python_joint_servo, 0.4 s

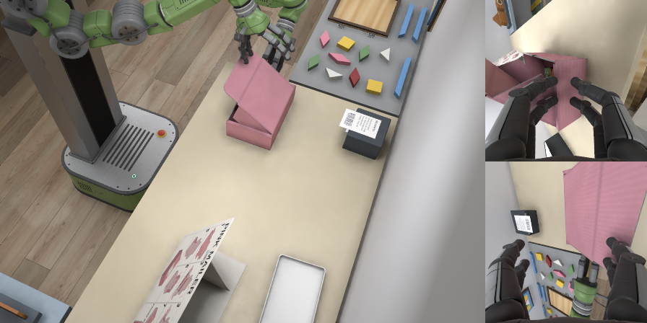R joints -29 23 65 33 26 -117 -115, 650 54 231, 48 0 -88, -88 1 -48, 126, tips 19 -72 147, 18 71 147, -18 71 147, -18 -72 146. L joints 14 39 32 11 91 -118 -66, 636 133 67, 0 -80 -60, 1 60 -80, 19, tips 18 14 147, 18 -21 148, -18 -21 148, -18 14 146. Torso joints 666. Base. Camera 939 -877 1179, -19 50 -85, 92 39 2
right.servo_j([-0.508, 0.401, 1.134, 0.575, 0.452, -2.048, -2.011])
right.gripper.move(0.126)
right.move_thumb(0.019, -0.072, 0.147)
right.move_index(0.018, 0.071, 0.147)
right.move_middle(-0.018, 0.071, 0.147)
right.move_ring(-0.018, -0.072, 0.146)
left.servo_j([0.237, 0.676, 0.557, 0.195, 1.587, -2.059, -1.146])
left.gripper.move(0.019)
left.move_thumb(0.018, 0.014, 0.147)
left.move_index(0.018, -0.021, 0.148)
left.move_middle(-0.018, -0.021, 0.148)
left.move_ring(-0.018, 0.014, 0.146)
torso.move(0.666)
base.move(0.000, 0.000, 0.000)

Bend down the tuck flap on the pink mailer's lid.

right.servo_j([-0.549, 0.126, 1.257, 0.631, 0.380, -1.941, -2.003])
right.move_thumb(0.019, -0.073, 0.147)
right.move_index(0.018, 0.073, 0.146)
right.move_middle(-0.018, 0.073, 0.146)
left.servo_j([0.229, 0.653, 0.533, 0.278, 1.589, -2.085, -1.094])
left.gripper.move(0.002)
left.move_index(0.018, -0.005, 0.144)
left.move_middle(-0.018, -0.005, 0.144)
torso.move(0.659)
